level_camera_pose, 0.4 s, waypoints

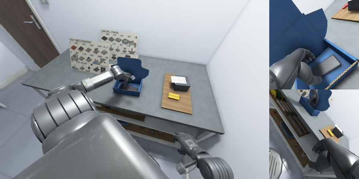R 231 619 118, -1 100 4, -16 -4 99, 36, tips 15 21 124, 21 73 125, 4 73 126, -12 73 122, -27 75 109. L -61 609 574, 0 100 0, -36 0 -93, 67, tips 15 -5 124, 21 -86 125, 4 -87 125, -13 -87 122, -27 -87 110. Base. Head 45 50. Camera 1435, 0 77 64, 100 1 0
R558655279499600504484496599036t500500500i500500500m500500500r500500500l500500500 L485652394500600500464500407067t500500500i500500500m500500500r500500500l500500500 B500500500 E500500

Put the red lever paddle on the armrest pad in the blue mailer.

R556656280500600500485500599037 L490635386498600506451504413067t500499500i500499500m500499500r500499500l500497499 E499500
